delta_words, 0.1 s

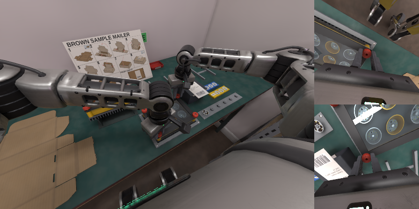R 109 392 395, 0 100 0, -96 0 -27, 24. L 6 392 180, 0 100 1, -72 0 -69, 24. Base. Head -23 50. Camera 463, 0 76 64, 100 0 0

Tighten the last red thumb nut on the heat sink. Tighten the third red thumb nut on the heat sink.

R right 0 cw 30 close 6 L right 1 cw 30 close 6 B500500500
